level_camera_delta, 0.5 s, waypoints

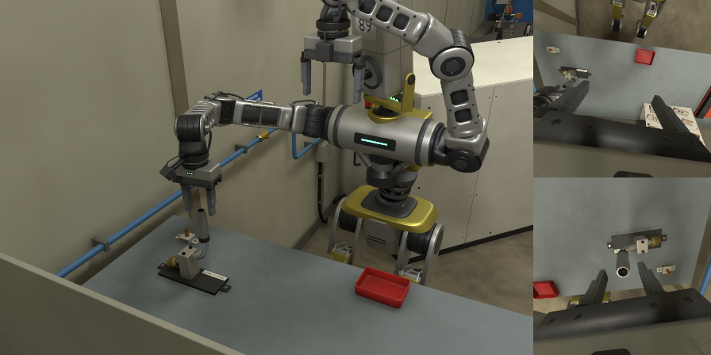R -185 581 968, 0 100 0, -92 0 40, 54. L 128 304 970, 0 100 0, 82 0 -57, 110. Base. Camera 821, -2 46 89, 100 4 0

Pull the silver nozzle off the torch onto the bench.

R500547502 L500500500
